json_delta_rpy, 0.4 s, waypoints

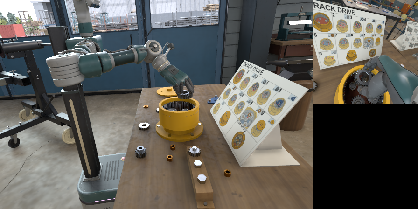R 491 -419 167, 25 21 -95, 62 -78 -1, 45, tips 15 17 124, 23 77 125, 5 77 125, -10 43 56, -22 42 51. Base. Camera 293 -1157 453, 10 91 -40, 99 -13 -6

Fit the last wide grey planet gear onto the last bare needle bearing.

{"arm": {"position": {"x": 8.0, "y": 18.7, "z": -21.0}, "rotation": {"roll": 0.2, "pitch": 0.1, "yaw": -0.1}, "grip": 0.30, "thumb": {"thumb_x": 5.0, "thumb_y": 46.0, "thumb_z": -18.0}, "index": {"index_x": -2.7, "index_y": -25.9, "index_z": -6.9}, "middle": {"middle_x": 1.0, "middle_y": -25.0, "middle_z": -9.0}, "ring": {"ring_x": -0.2, "ring_y": 0.2, "ring_z": -0.2}, "little": {"little_x": 0.4, "little_y": 0.0, "little_z": -0.1}}, "base": {"forward": 0.1, "left": 0.0, "turn_left": 0.1}}
